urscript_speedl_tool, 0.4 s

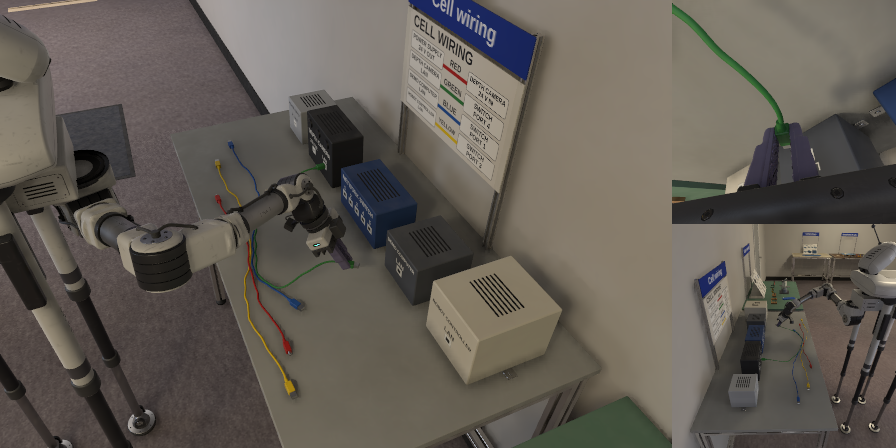R 21 922 928, 50 86 -11, 21 0 98, 14. Base. Camera 999, 0 66 76, 100 0 0

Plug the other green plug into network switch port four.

speedl(in_tool([0.065, 0.191, -0.042, -0.36, 0.02, -0.59]), a=5)
rq_move(255)
set_base([0.000, 0.000, 0.000])
